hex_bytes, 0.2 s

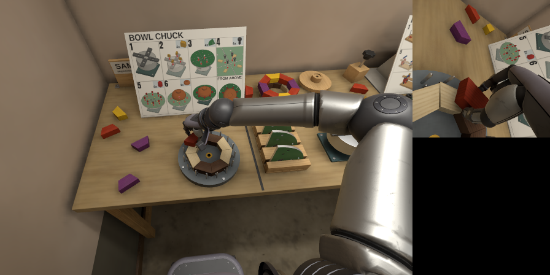R -42 527 377, 0 100 0, -77 0 63, 19, tips 13 17 104, 12 59 106, 6 38 52, -8 36 47. Base. Head -6 54. Camera 1445, 0 81 58, 100 0 0

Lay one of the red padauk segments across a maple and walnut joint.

8018007B7800800800BB58017DA801802837802800800800800800800800800800800800
